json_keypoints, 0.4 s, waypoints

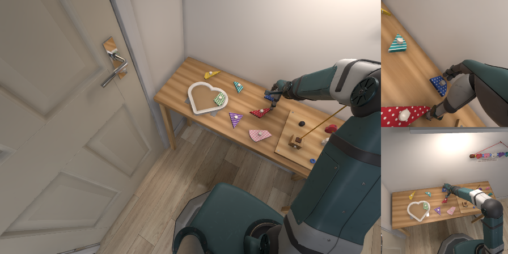R 612 194 39, 2 1 -100, 95 30 2, 88, tips 15 -4 124, 24 98 126, 7 98 126. Camera -9 211 689, 37 28 -89, 59 -80 0
{"arm": {"points": [610.5, 193.2, 159.1, 561.1, 177.5, 38.2, 663.5, 210.3, 40.0], "thumb": [14.9, -4.5, 124.4], "index": [24.0, 98.4, 125.6], "middle": [6.5, 97.9, 125.6]}}

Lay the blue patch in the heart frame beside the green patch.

{"arm": {"points": [610.5, 192.8, 147.2, 561.4, 177.1, 26.3, 663.5, 209.8, 28.1], "thumb": [15.0, -4.3, 124.5], "index": [23.9, 98.3, 125.7], "middle": [6.5, 98.1, 125.6]}}
